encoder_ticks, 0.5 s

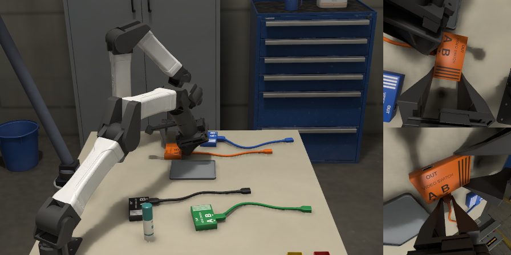R joints 65 64 34 52 95 63, 296 267 20, 29 41 -87, -8 91 41, 21. L joints -35 2 138 54 68 57, 246 309 14, 3 -43 -90, -100 -8 0, 55. Camera 502 -1209 756, -12 91 -40, 99 12 -2
2789,2778,2435,2642,3129,2764,21,1653,2073,3616,2660,2821,2696,55

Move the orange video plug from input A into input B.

2798,2754,2481,2616,3151,2775,11,1653,2071,3617,2659,2821,2699,45
